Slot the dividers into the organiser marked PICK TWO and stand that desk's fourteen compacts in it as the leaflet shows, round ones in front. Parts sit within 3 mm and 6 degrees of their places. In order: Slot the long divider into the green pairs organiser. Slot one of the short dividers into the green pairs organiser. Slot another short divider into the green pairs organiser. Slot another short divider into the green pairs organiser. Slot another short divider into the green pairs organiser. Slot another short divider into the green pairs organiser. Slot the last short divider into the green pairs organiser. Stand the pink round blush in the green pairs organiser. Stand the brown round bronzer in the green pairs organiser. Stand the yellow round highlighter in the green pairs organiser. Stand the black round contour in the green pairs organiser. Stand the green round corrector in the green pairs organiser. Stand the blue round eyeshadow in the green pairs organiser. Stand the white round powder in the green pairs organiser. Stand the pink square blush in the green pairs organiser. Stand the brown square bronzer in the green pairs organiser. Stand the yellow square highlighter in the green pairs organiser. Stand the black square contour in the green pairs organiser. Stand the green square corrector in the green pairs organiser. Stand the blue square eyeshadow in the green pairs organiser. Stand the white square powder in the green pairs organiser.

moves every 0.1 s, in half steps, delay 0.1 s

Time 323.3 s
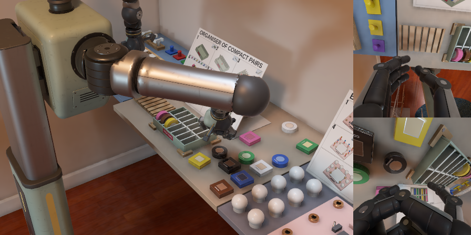C534 R528738583497585552408477533059t500464638i523456548m500541646r477455545e538640480 L455716664500600500554500416010t500515645i523487647m500487647r477487646e393617692

R515500483505478477500
R510498492504488486500
R505500496500494493500
R502500497499498497500
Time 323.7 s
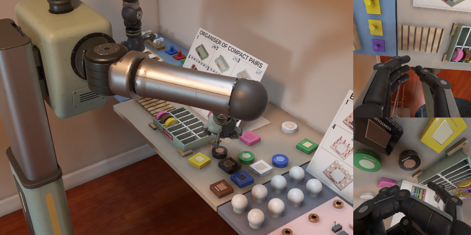C534 R532738580503584555402491518059t500464638i523456548m500541646r477455545e536639475 L455716663500600500554500416010t500515645i523487647m500487647r477487646e393617692

hold
hold
hold
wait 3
R496506495501498498500
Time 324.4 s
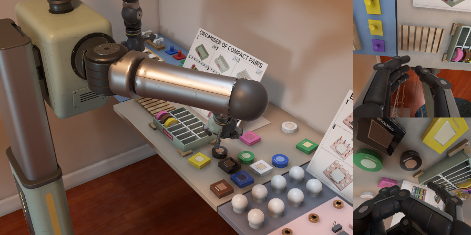C534 R532738580503584555402492518059t500464638i523456548m500541646r477455545e536639475 L455716664500600500554500416010t500515645i523487647m500487647r477487646e393617692

R495514490
R494526482500496500500
R495534478
R494540480500496500500
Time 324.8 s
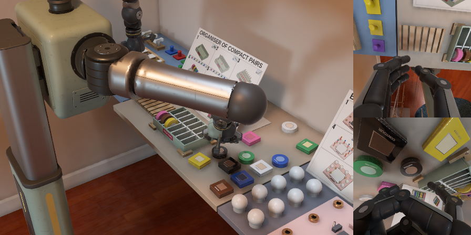C534 R532743578502584555401492515059t500464638i523456548m500541646r477455545e535641474 L455716664500600500554500416010t500515645i523487647m500487647r477487646e393617692

R493542484500496500500
R495536492
R498528496
R498518499e504506512
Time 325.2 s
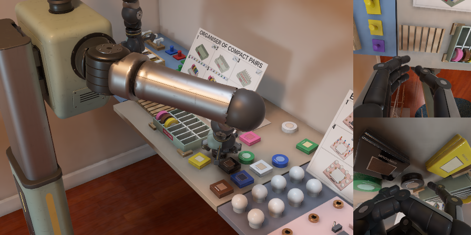C534 R531751575501584555401492513059t500464638i523456548m500541646r477455545e535645474 L455716663500600500554500416010t500515645i523487647m500487647r477487646e393617692

R498510499e504502509
R498504499e503500507
R498502499
hold
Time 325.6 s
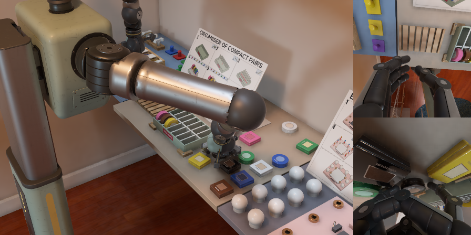C534 R531754575501584555401492514059t500464638i523456548m500541646r477455545e535646475 L455716664500600500554500416010t500515645i523487647m500487647r477487646e393617692

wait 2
Rt500503501m500488500
hold
Rm500489500
Rt500504500m500491500
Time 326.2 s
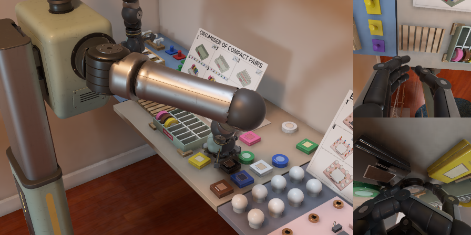C534 R531754575501584555401492514051t500465639i523456548m500534647r477455545e535646475 L455716664500600500554500416010t500515645i523487647m500487647r477487646e393617692

Rt500505498m500489500
R499500497m500488499
Rm500486498
Rt500505499m500485497
Rm500485497
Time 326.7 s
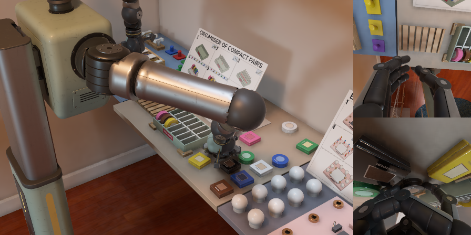C534 R531753575501584555401492514049t500466639i523456548m500532648r477455545e535646475 L455716664500600500554500416010t500515645i523487647m500487647r477487646e393617692

hold
hold
R498480499500506504500
R496458502498512511500
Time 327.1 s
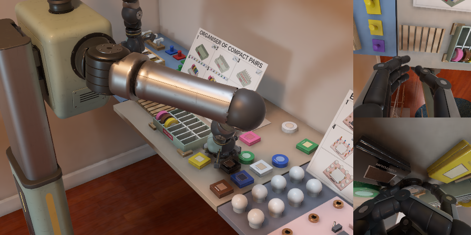C534 R531753575501584555401492514048t500465639i523456548m500531648r477455545e535646475 L455716664500600500554500416010t500515645i523487647m500487647r477487646e393617692

R486446508497518520500
R473446516495524527500
R453454530492532535500
R439464542491538541500
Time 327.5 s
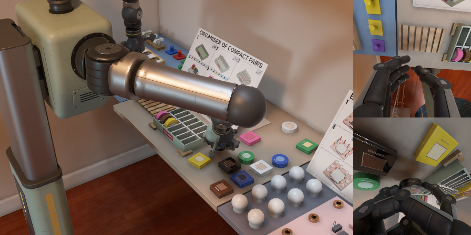C534 R528744577496585553406479527048t500465639i523456548m500531648r477455545e535642474 L455716663500600500554500416010t500515645i523487647m500487647r477487646e393617692

R435472544491542544500e519494549
R440476540492544547500
R447480533492544547500
R456484529492544547500
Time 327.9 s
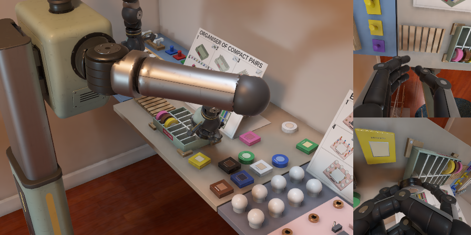C534 R515737586484585550430455555048t500465639i523456548m500531648r477455545e538641483 L455716664500600500554500416010t500515645i523487647m500487647r477487646e393616692

R465488525492544547500
R468490525492544547500
R472492523492544547500
R476494520492544547500
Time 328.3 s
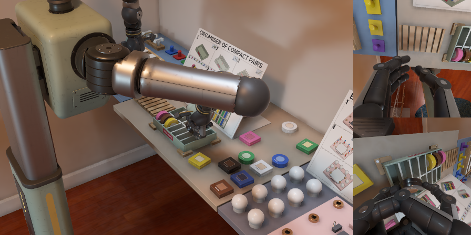C534 R506734592472581552471442576048t500465639i523456548m500531648r477455545e539644487 L455716664500600500554500416010t500515645i523487647m500487647r477487646e393616692

R478494517492544547500e497518501
R481494516493542545500
R481496516493544545500
R482498514492544547500
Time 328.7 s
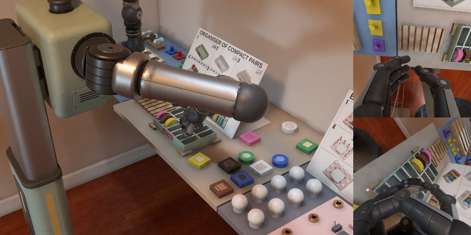C534 R501733596463573557518445582048t500465639i523456548m500531648r477455545e538649487 L455716664500600500554500416010t500515645i523487647m500487647r477487646e393617692

R482498514492544547500
R484500514493544545500
R483502513493544545500
R484504511493542545500
